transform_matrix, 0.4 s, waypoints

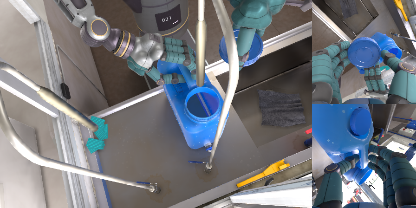R 684 -110 383, 35 66 -67, 1 71 70, 31, tips 0 -31 232, 37 30 234, 0 28 235, -37 28 235. L 741 67 511, 1 0 -100, 74 -67 1, 123, tips 0 78 232, 37 -61 235, 0 -73 235, -37 -67 235. Camera 1098 -250 1128, -42 -1 -91, 35 92 -17
right matrix: -0.938 0.007 0.346 0.684 0.248 0.712 0.657 -0.110 -0.242 0.702 -0.670 0.383; gripper: 0.031; thumb: 0.000 -0.031 0.232; index: 0.037 0.030 0.234; middle: 0.000 0.028 0.235; ring: -0.037 0.028 0.235
left matrix: 0.668 0.744 0.006 0.741 0.744 -0.668 -0.005 0.067 0.001 0.008 -1.000 0.511; gripper: 0.123; thumb: 0.000 0.078 0.232; index: 0.037 -0.061 0.235; middle: 0.000 -0.073 0.235; ring: -0.037 -0.067 0.235

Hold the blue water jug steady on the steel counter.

right gripper: 0.016; thumb: 0.000 -0.023 0.232; index: 0.037 0.023 0.234; middle: 0.000 0.020 0.235; ring: -0.037 0.020 0.235
left gripper: 0.109; thumb: 0.000 0.055 0.231; index: 0.037 -0.049 0.234; middle: 0.000 -0.061 0.235; ring: -0.037 -0.055 0.234
